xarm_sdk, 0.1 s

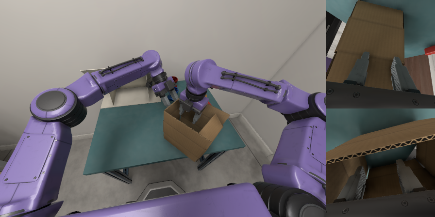R 393 -163 182, 0 0 -100, -78 -63 0, 60. L 464 -108 187, -49 -39 -78, 63 -78 -1, 44. Base. Head -8 50. Camera 127 -11 573, 64 -9 -77, -14 -99 0
right.set_servo_cartesian([393.5, -162.6, 182.2, 179.9, -0.2, -51.2])
right.set_gripper_position(543)
left.set_servo_cartesian([463.6, -108.0, 187.2, -179.5, 39.1, 39.3])
left.set_gripper_position(399)
base.move(0.0, 0.0, 0.0)
head.move(-8.1, 50.0)

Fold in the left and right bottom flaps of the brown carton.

right.set_servo_cartesian([400.8, -156.4, 182.1, 179.9, -0.2, -51.2])
right.set_gripper_position(697)
left.set_servo_cartesian([463.2, -108.4, 185.3, -179.6, 39.5, 39.0])
base.move(-0.1, 0.0, 0.0)
